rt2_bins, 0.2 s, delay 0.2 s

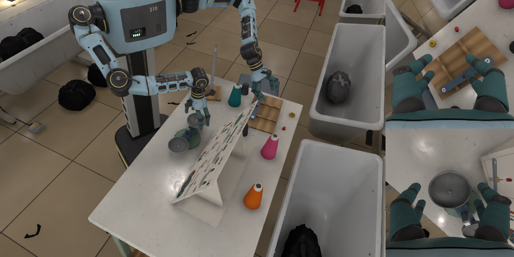R 416 86 71, 0 0 -100, 100 3 0, 102, tips 19 -60 131, 19 58 131, -19 59 131, -19 -59 132. L 488 438 124, 55 24 -80, 1 -96 -29, 59, tips 19 36 131, 19 -39 131, -19 -40 132, -19 40 132. Base. Camera 1119 -397 942, -56 37 -74, 52 85 3

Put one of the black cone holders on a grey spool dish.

0 133 112 140 134 109 112 12 128 128 128 128 128 128 128 128 128 128 128 128 102 131 129 112 140 144 148 128 127 128 128 131 128 128 130 128 128 125 128 128 128 128
